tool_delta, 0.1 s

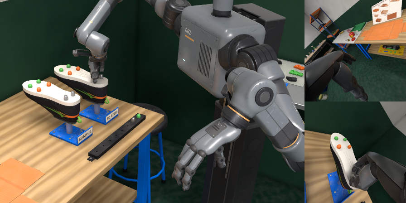R -206 778 1569, -1 100 -1, -13 1 99, 22, tips 16 27 124, 25 66 125, 6 65 124, -13 40 67. L 142 596 750, 0 100 0, 89 0 45, 96, tips 17 13 122, 29 -106 123, 6 -107 125, -18 -107 121. Base. Camera 978, 2 49 87, 100 -5 0

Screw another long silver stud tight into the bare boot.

R499499504500500455489t500506500i500495500m500495501r500500500 L501501499500500500500 B500500500
